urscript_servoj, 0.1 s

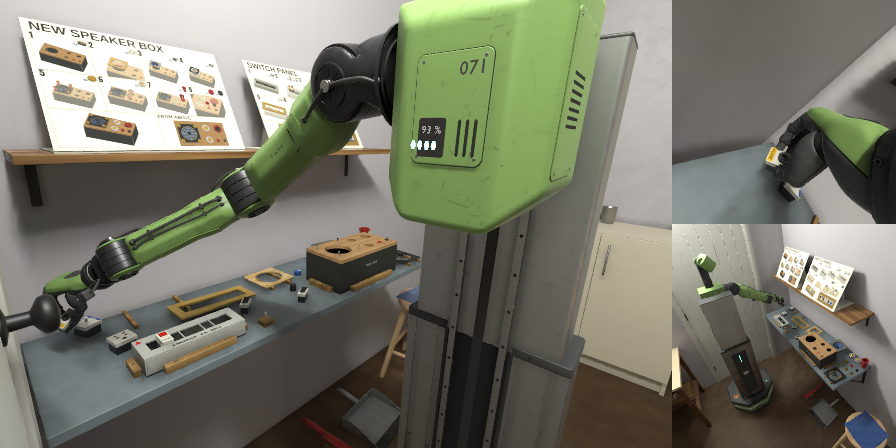R joints -9 56 61 -32 72, 368 -726 866, 6 -34 -94, 57 -76 31, 18, tips 14 30 124, 24 64 125, 5 64 125, -10 43 56. Torso joints 799. Base. Camera 475 162 1271, -72 -65 -25, -68 74 3
servoj([-0.1657, 0.9781, 1.0567, -0.5607, 1.2542])
rq_move(206)
set_thumb([0.014, 0.030, 0.124])
set_index([0.024, 0.064, 0.125])
set_middle([0.005, 0.064, 0.125])
set_ring([-0.010, 0.043, 0.056])
set_torso([0.799])
set_base([0.000, 0.000, 0.0000])

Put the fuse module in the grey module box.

servoj([-0.1607, 0.9757, 1.0516, -0.5579, 1.2493])
rq_move(247)
set_thumb([0.018, 0.060, 0.111])
set_index([0.022, 0.050, 0.120])
set_middle([0.006, 0.049, 0.119])
set_ring([-0.011, 0.042, 0.056])
set_base([-0.001, 0.000, -0.0198])
